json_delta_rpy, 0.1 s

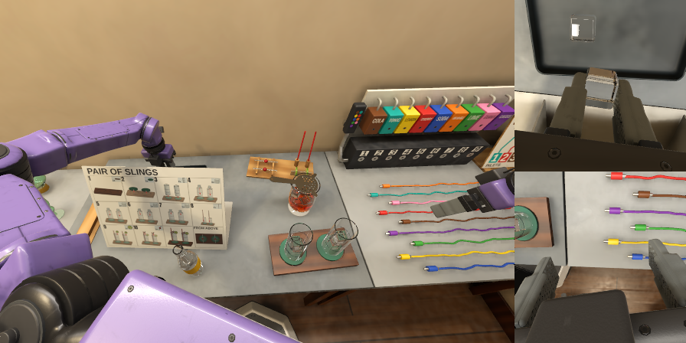R 504 -337 1119, 21 15 -97, 57 -82 0, 94. L 473 526 928, 1 0 -100, 27 -96 0, 29. Base. Head 20 51. Camera 121 27 1536, 59 21 -78, 34 -94 0

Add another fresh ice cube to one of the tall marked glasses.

{"left": {"position": {"x": 4.0, "y": -13.1, "z": 23.8}, "rotation": {"roll": -0.1, "pitch": 0.0, "yaw": 0.4}, "grip": 0.00}}
